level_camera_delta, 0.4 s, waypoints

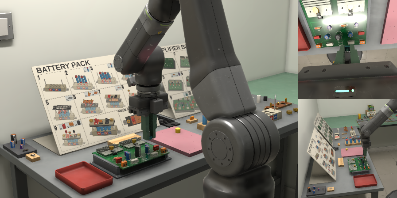R -6 443 1203, 0 100 1, 77 0 64, 13. Base. Camera 529, 0 27 96, 100 1 0

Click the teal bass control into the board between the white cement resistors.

R485541479499500501487 B500500500
